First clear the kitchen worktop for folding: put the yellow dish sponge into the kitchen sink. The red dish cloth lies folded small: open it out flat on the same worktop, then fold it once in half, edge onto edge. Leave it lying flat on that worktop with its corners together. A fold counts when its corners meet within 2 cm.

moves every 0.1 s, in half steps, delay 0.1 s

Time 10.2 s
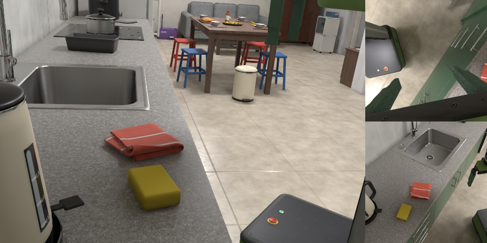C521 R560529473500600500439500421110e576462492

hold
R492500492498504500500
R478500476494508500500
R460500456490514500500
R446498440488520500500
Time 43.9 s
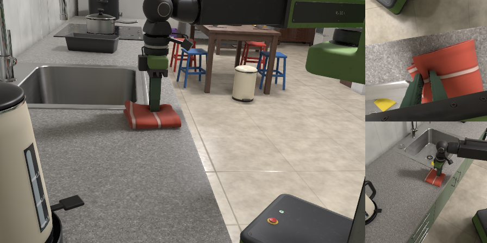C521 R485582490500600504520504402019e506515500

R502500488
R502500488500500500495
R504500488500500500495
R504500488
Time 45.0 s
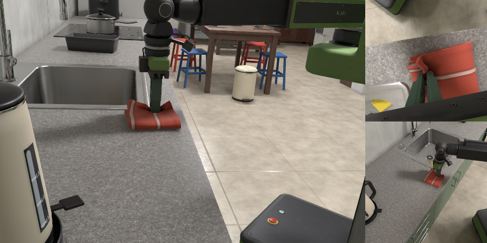C521 R485582487500600504520504402008e507515497

R500468500e500468500
R500462500e500462502
R500468500e500470500
hold
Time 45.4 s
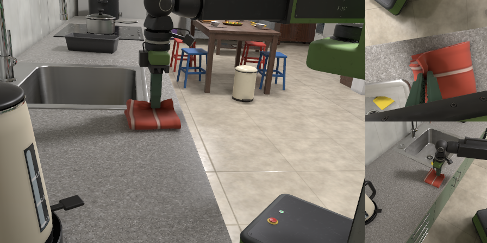C521 R485577487500600504520504402008e507509497

hold
hold
hold
hold
R500506500e500506502
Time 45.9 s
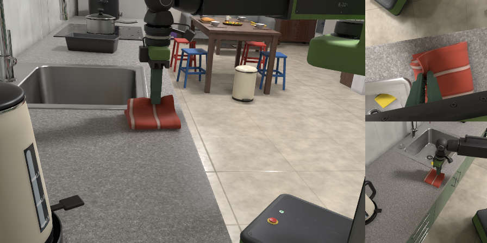C521 R485576487500600504520504402008e507509497

R500516500e500516502
R500520500e500520502
hold
hold
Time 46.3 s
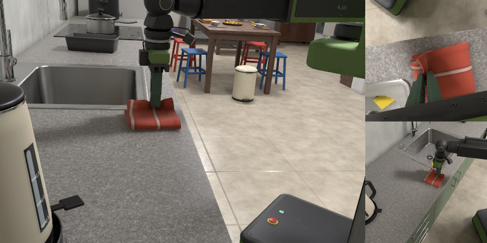C521 R485578487500600504520504402008e507511497

hold
R498500506500500500504
R496500510500500500516
R496500514
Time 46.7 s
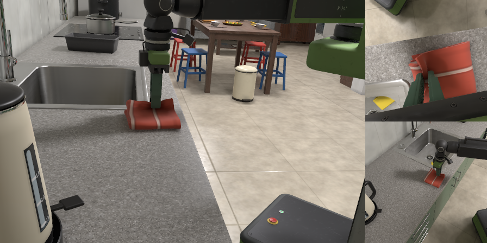C521 R485578488500600504520504402024e507511498

R498500514500500500511
R498500514
R496500514500500500511
R496500514
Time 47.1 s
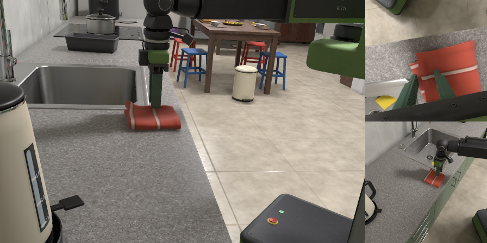C521 R485578490500600504520504402046e506511500

R496500514
R498500510
hold
hold
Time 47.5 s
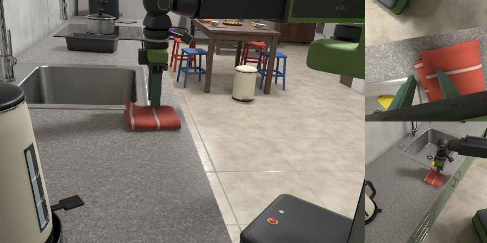C521 R484578492500600504520504402046e506511502

hold
R500504500
R500514500e500514500
R500524500e500524500
R500526500e500526500
hold
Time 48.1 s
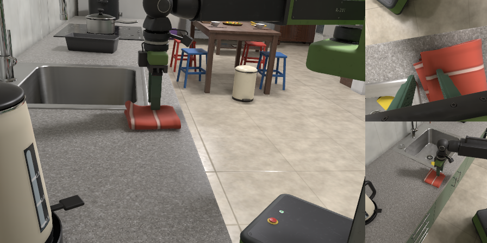C521 R484581492500600504520504402046e506515502

hold
hold
R500500496500500500491
R502500492500500500482
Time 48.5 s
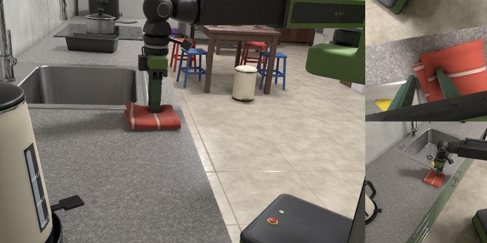C521 R484582492500600503520503402041e506515502

R502500490
R502500490502500500490
R502500488
R502500490500500500492
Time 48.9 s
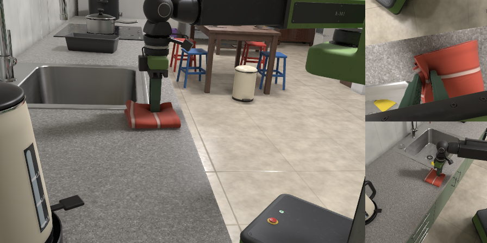C521 R485582490500600504520504402018e506515500

R502500488
R502500488500500500494
R502500486500500500494
R502500488
